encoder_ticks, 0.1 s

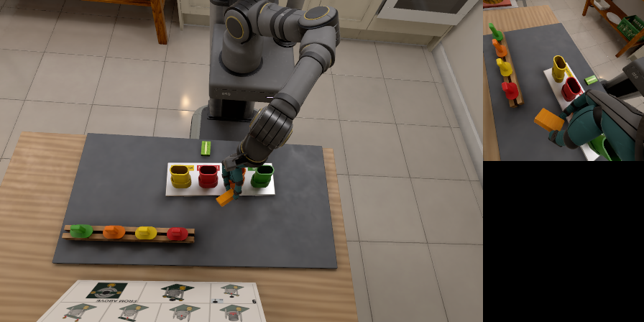R joints -51 62 -86 81 51 79 129, 567 -22 134, 63 3 -78, -68 -46 -57, 12, tips 12 22 105, 13 57 105, 5 37 59. Torso joints 495. Base. Camera 805 -59 782, -44 8 -90, -2 100 10
1467,2748,1074,2973,2625,2942,3515,12,12,22,105,13,57,105,5,37,59,495,0,0,2048

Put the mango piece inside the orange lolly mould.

1470,2680,1074,3033,2710,2971,3648,0,13,25,104,13,54,104,5,37,60,495,0,0,2048
